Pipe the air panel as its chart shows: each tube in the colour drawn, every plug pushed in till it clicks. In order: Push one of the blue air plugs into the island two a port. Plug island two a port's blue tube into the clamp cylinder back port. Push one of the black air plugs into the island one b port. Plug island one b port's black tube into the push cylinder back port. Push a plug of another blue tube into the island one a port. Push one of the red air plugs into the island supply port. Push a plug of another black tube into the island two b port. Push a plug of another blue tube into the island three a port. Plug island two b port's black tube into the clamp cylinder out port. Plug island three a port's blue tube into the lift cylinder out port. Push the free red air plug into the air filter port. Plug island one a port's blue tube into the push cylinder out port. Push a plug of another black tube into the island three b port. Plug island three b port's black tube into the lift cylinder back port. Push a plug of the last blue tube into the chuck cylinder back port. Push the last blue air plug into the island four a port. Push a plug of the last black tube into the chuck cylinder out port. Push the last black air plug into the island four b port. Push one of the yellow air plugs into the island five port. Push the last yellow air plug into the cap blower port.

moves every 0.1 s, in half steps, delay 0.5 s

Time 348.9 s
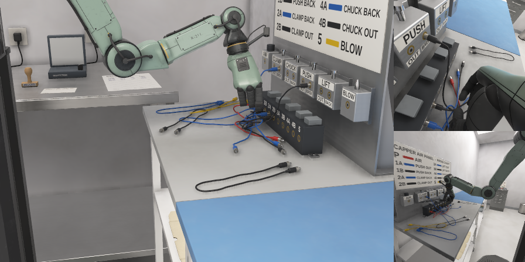C519 R547597599522592533507533406008t523537629i523576631m508552589r487548580e450560582

R526532443484506500500
R534532450487506500500
R532530456490506500500
R527526463492504499500
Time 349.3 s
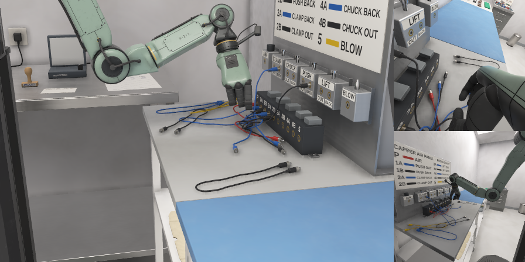C519 R540595582524595521501521402008t523537629i523576631m508552589r487548580e443563578

R515516480
hold
hold
hold
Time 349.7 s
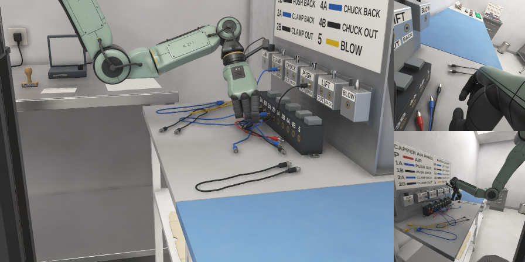C519 R545602568524597510497511401008t523537629i523576631m508552589r487548580e446562576

R473498501506516498500t500499500i500501499
R446496503513534494500
R444496504521550491500i500501500
R455498505526564487500
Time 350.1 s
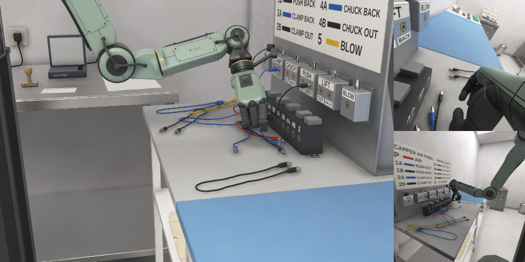C519 R549606563524597506495507400008t523537629i523576631m508552589r487548580e448561576

R467502504526570481500
R474504506524570478500
R473504509520568477500
R468504511516566475500
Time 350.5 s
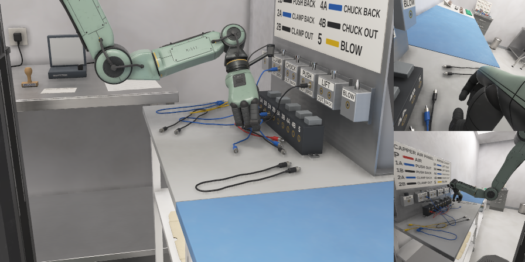C519 R543605564527596507483512402009t522536629i523577630m508552589r487548580e445562575

R460508511512552480500
R459510510507534487500
R471510505502516493500
R488504502
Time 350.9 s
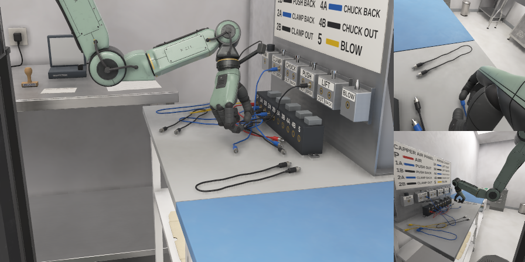C519 R536605565544589507442534426010t522536629i523577631m508552590r487548580e442563574

hold
hold
hold
R500494500e500492500
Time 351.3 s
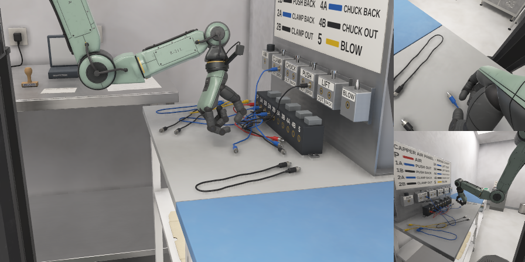C519 R528606566558581494425550457010t522536629i523577631m508552590r487548580e434565573

R500478500e500478500
R500462500e500464500
R500452500e503458500
R500450500e503458500
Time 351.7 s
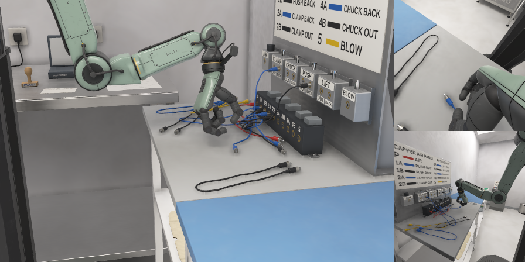C519 R527607566559581493425551458010t522536629i523577631m508552590r487548580e433566573

R500454500e503460500
R500460500e500460500
R500468500e499460498
R500482500e497468500
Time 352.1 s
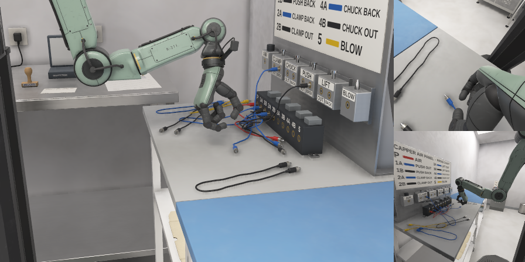C519 R527602566559581493425551458010t522536629i523577631m508552590r487548580e433561573

hold
hold
hold
hold
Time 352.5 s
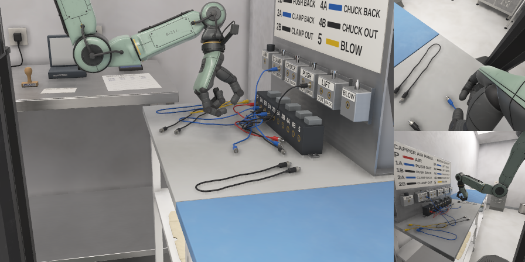C519 R527591566559581493425551458010t522536629i523577631m508552590r487548580e433552573

R498502501501500502500
R497524505500502510500
R498548510498502520500
R500562513496500527500
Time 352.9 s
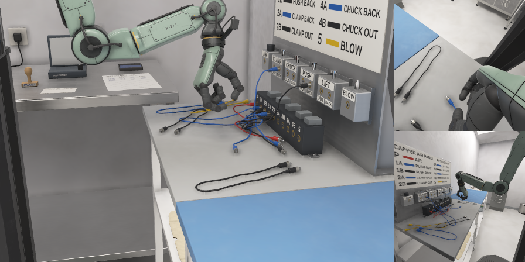C519 R527589566559581493425551458010t522536629i523577631m508552590r487548580e433548573

R502566509495500529500
R504554502497500525500
R503536497498500520500
R502518496499500511500
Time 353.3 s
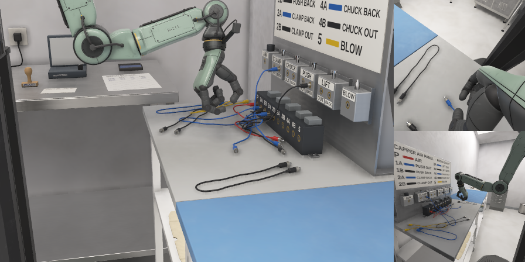C519 R526593567554584492422547459010t522536629i523577631m508552590r487548580e434548573

hold
hold
hold
R507512489502504509500t500499500
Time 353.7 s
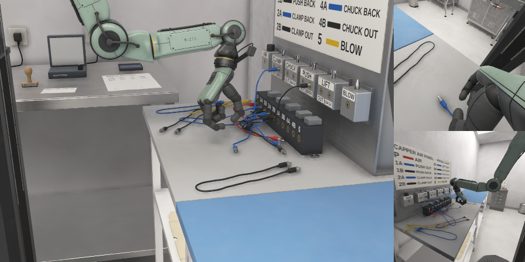C519 R526607568537592489414529458010t522536629i523577631m508552590r487548580e444545575

R514524479503508516500
R518528475502508519500
R517528476501508520500
R514528479502508519500
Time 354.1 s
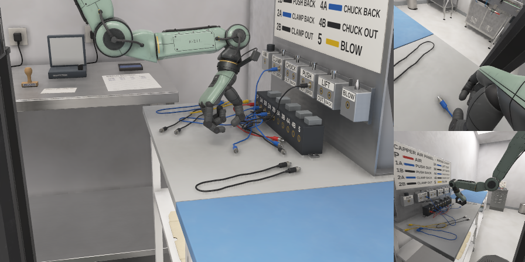C519 R526608568534593489413526457010t522536629i523577631m508552590r487548580e447544576

R509528482504506515500
R507528487503504510500
R505524493
R502516499
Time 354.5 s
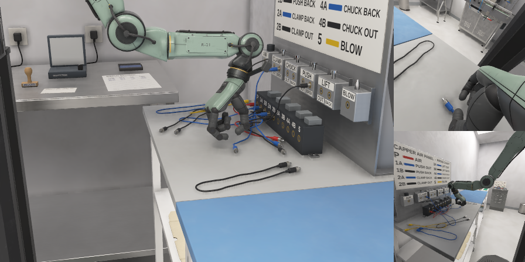C519 R528613563522597488409516462011t522535628i523577631m508552590r487548580e456540575

R498508501
hold
Ri500501500
hold
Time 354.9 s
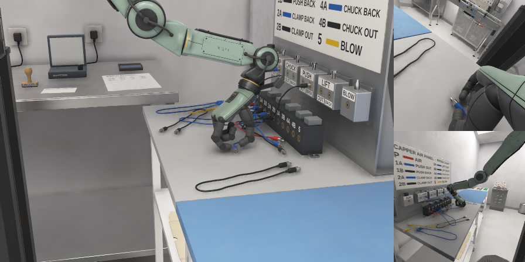C519 R530620560511599489406507467011t522535628i523577631m508552590r487548580e470531574

hold
hold
R500502500t500502500i500498500
Rt500505500i500496500
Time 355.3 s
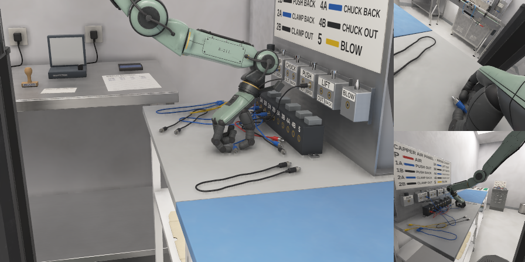C519 R530621560512599489406507466011t522535629i524577630m508552590r487548580e472530574

Ri500496501
Ri500496501
Ri500496501
Rt500501500i501496500
Rt500501500i501495500
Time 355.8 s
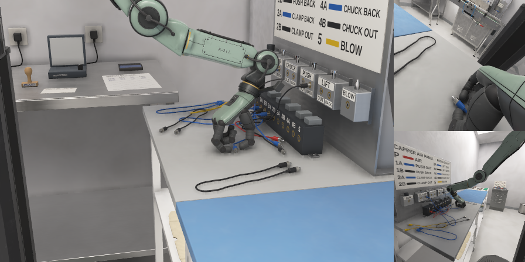C519 R530622560511599489406507466010t522535628i524577630m508552590r487548580e472530574

Rt500499500i500500501
Rt500501499i500499499m500500499r500500499
R500502500t500504498i500497498m500500496r500500496
Rt501506497i501495497
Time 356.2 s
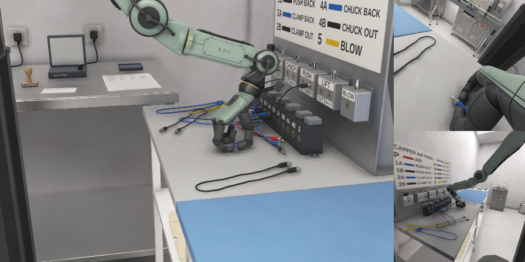C519 R530622560511599489406507466003t522540629i524572630m508552590r487548580e472530574

R500502500m500500496r500500496
Rt501506498i501495499m500500496r500500497
Rm500500496r500500497
Rm500500496r500500497
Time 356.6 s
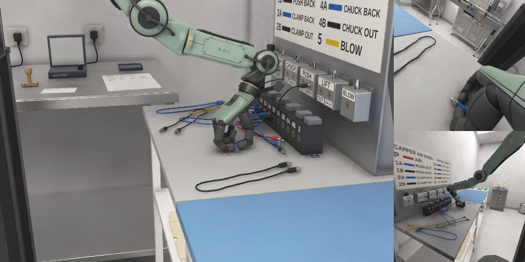C519 R530622560512599489406507466002t522539629i525569630m508552589r487548580e472530574

R500496500t501510496i501492496m500500496r500501497
R501480502500496500500t502517492i502486492r500501497
R504464502500488497500t504522488i504481488m500501497
R507456502502472496500r500501498
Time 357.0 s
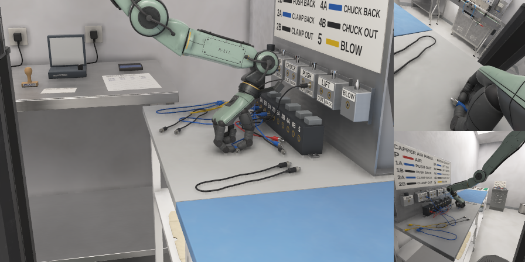C519 R530622560512599489406507466000t522541628i525568629m508553584r487549575e472530574

R508456507505458493500t505522488i500480487m500501498r500501498
R513458510507444492500
R519462511508434491500m500500499r500501498
R525468516510430490500
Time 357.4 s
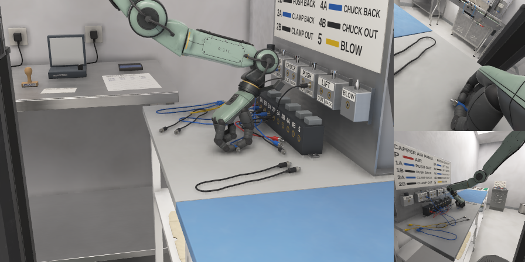C519 R530620560512599490406507465000t522543628i527567630m508553579r487549571e471531574

R529476520511428491500
R535484528513426494500
R540490534515428496500
R543498537515434496500
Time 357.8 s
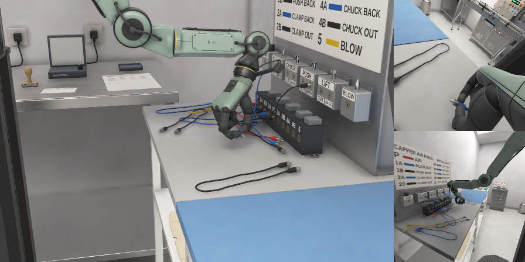C519 R532610562518598498421513440000t521544628i525567630m508554577r487550569e459538575

R547504539513440497500
R548512544510456500500
R546518548507472499500
R540524550504484499500
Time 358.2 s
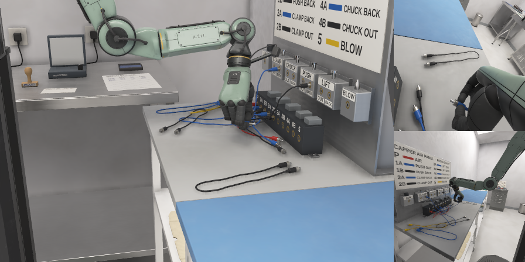C519 R539605567519596518465524409000t521544628i525567631m508554576r487551567e450543575

R532524549502490499500
R520522543
R510518538
R502516532
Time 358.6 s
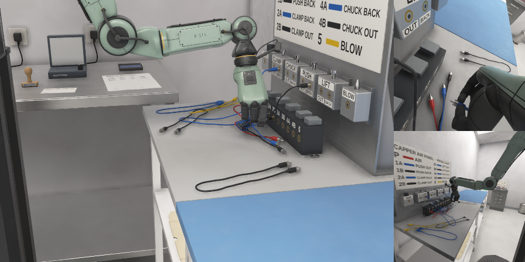C519 R548605577508594533506533406000t521544628i525567631m508554576r487551567e452542575

R500512526t507521488m500500499
R500508513
hold
Rt504522488
